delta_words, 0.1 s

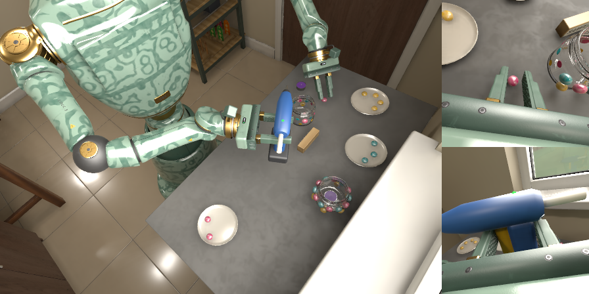R 73 590 399, 98 0 -20, -20 -1 -98, 51. L 245 796 670, 13 71 -69, -98 -1 -20, 24. Base. Camera 1625, -13 84 52, 99 16 0

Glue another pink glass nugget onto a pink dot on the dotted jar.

R up 1 tipaway 0 close 1 L left 1 down 9 tipaway 0 B500500500
